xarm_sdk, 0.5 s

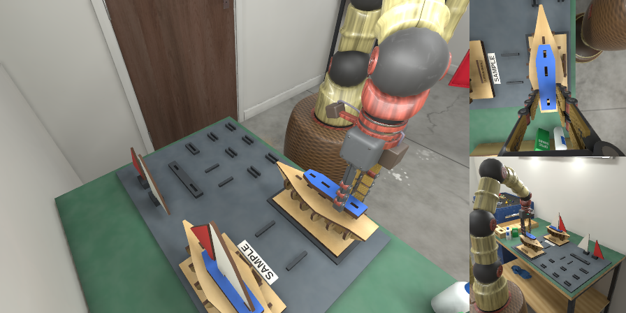R 418 343 941, -1 -1 -100, -100 -8 1, 35. Base. Camera 765 501 1361, -36 -63 -69, -85 52 -4
arm.set_servo_cartesian([418.1, 343.2, 941.3, 179.3, -0.4, -85.3])
arm.set_gripper_position(226)
base.move(0.0, 0.0, 0.0)

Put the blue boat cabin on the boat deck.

arm.set_servo_cartesian([419.0, 343.9, 928.8, 179.3, -0.5, -84.8])
arm.set_gripper_position(159)
base.move(0.0, 0.1, 0.0)
